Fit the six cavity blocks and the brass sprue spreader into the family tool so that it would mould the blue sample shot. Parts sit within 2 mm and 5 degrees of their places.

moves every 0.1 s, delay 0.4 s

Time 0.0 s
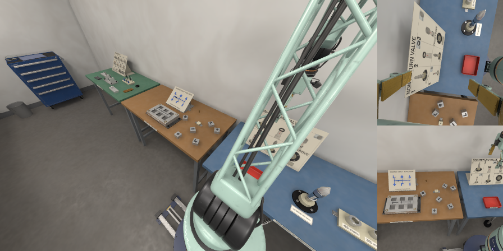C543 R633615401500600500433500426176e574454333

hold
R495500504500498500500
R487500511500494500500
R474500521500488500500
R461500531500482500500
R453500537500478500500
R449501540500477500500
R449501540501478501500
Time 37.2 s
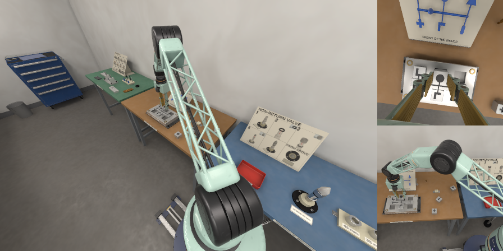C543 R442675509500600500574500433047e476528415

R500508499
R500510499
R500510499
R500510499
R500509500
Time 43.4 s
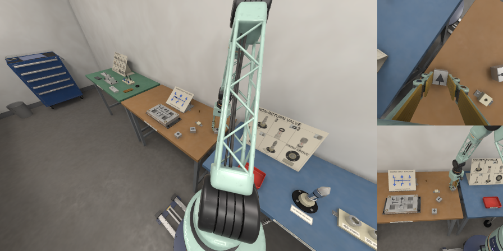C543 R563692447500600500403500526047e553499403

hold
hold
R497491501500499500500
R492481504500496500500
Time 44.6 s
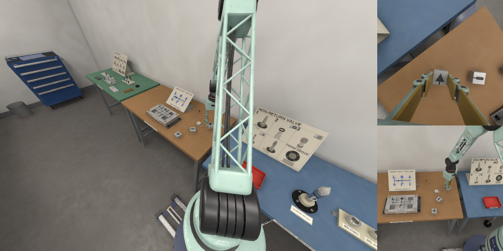C543 R545681455501600499401501487047e540493400

R441491528501457502500
R441491527501457502500
R441490528501456502500
R441491527501457502500
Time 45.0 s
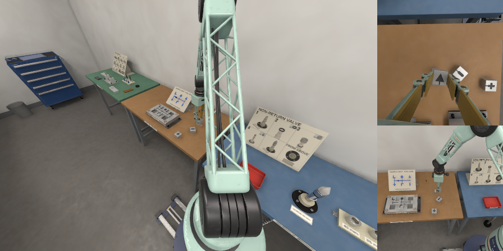C543 R520678467502600499427501432047e523494402

R441491527501457502500
R441491527501457502500
R443490527502457502500
R445492526502458502500
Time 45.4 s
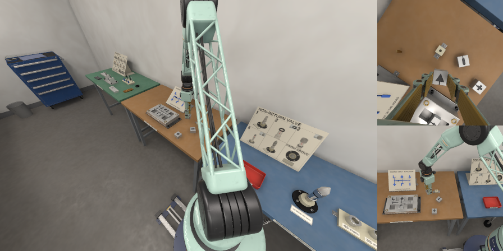C543 R496674478502600498482499402047e508498404

R452496523502462502500
R461500518501468502500
R475505512501480502500
R487507507502492502500
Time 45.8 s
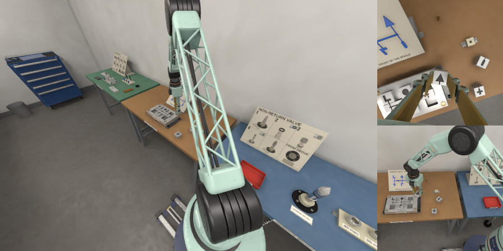C543 R472671489501600499542498409047e494505406

R496508503
R500505501501500501500
R501502500
hold
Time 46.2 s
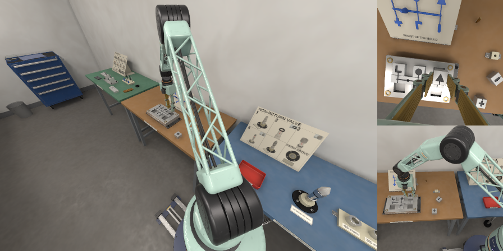C543 R458672495501600499574498432047e485512409

R500500500
hold
hold
R500499499
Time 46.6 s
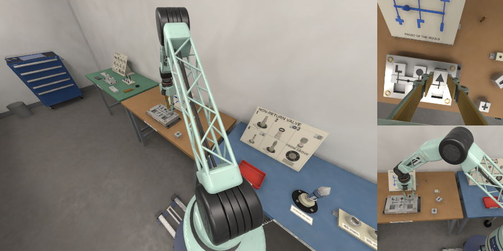C543 R457674496500600500574500433047e484514410

hold
hold
R501500500
R501503500
R500508499
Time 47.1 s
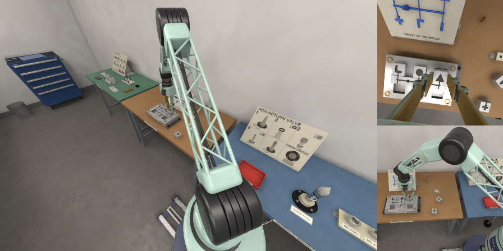C543 R457675496500600500574500433047e484514410

R499510499
R499510499
R500509499
R500510499
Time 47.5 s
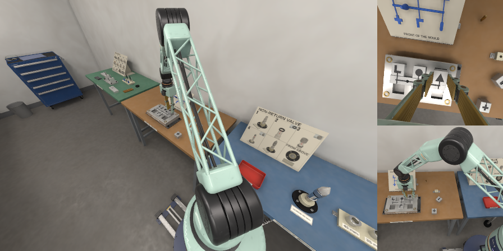C543 R457676496500600500574500433047e484514410

R500511500
R500507500
hold
hold
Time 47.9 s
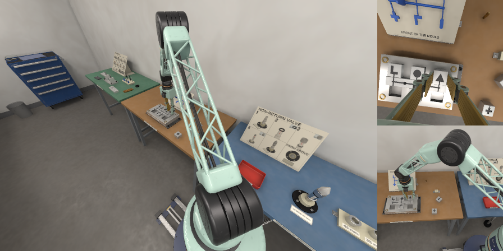C543 R457680496500600500574500433047e483517411

R500501500500500500521
hold
hold
hold
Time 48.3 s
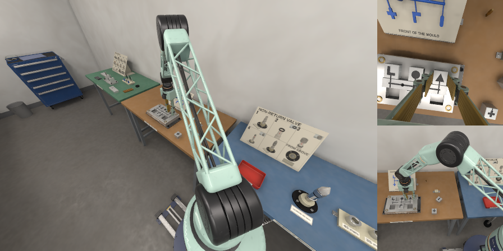C543 R457683496500600500574500433047e483519413

R500498499
R501491499
R504482497
R517478486500503500500
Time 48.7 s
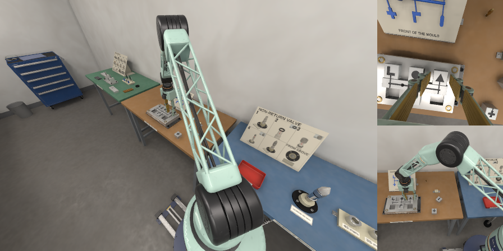C543 R457684496500600500574500433068e483519413

R531481473500507500500
R542490463500513500500
R546497459499518500500
R548502458498521500500
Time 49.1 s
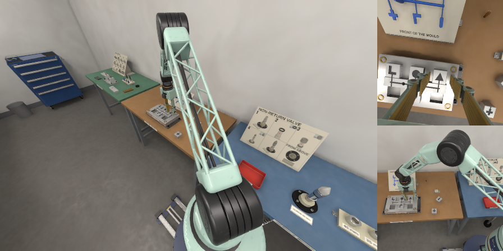C543 R458680495500600500574500433068e484516411

R548503458498521500500
R548504459498521499500
R547505459498521499500
R545505460497521499500
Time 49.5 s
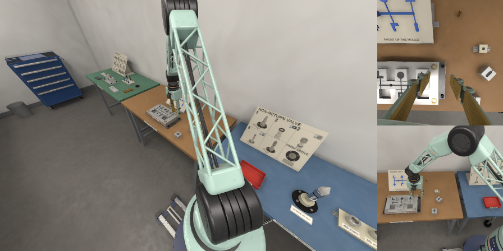C543 R473675482500600502562502421068e493503404

R543506461497521499500
R536508468498517499500
R528511475498512499500
R517512486498507498500
